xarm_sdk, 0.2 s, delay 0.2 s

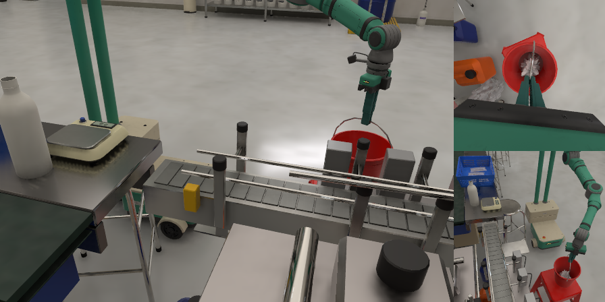R 775 -247 220, 0 0 -100, 45 89 0, 4. Camera 656 -1477 754, -25 83 -50, 96 29 1
arm.set_servo_cartesian([774.7, -247.2, 220.3, -180.0, -0.2, 153.1])
arm.set_gripper_position(27)

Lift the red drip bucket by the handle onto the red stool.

arm.set_servo_cartesian([773.6, -248.0, 175.8, -180.2, -0.2, 153.0])
arm.set_gripper_position(6)
